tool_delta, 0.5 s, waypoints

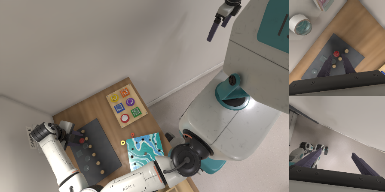R 360 612 634, 0 100 0, 70 0 71, 128. L -406 778 85, 1 100 1, 19 -1 98, 40. Base. Camera 835, -6 92 39, 100 6 0

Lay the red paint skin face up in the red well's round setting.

R500500500 L503498536501501502500
